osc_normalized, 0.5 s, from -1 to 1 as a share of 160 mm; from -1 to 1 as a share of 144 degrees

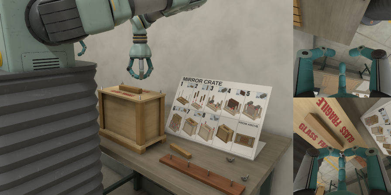R 437 -63 1086, 0 -1 -100, 34 -94 1, 10, tips 0 -12 132, 12 7 132, -11 6 132. L 404 421 1158, 0 0 -100, -66 -75 0, 37, tips 0 27 133, 23 -13 132, -23 -13 132. Base. Camera -227 -738 1261, 69 67 -26, 69 -72 -1

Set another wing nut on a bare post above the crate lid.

[-0.280, 0.686, -0.089, 0.000, -0.002, 0.329, 1.00, 0.000, 0.000, 0.000, 0.000, 0.000, 0.000, 0.000, 0.000, 0.000, 0.000, 0.000, 0.000, 0.000, 0.000, 0.000, 0.47, 0.000, 0.000, 0.000, 0.000, 0.000, 0.000, 0.000, 0.000, 0.000, 0.000, 0.000, 0.000]
